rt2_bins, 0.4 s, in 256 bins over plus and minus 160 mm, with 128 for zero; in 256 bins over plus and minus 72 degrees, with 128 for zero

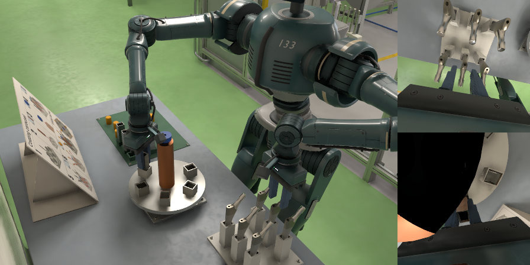R 488 -127 100, 0 0 -100, 92 40 0, 19. L 326 275 168, 1 0 -100, -11 -99 0, 33. Base. Camera 945 751 895, -50 -65 -57, -80 60 1

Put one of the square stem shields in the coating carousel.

0 128 128 127 128 128 128 180 128 128 128 128 128 128 179 128 128 128
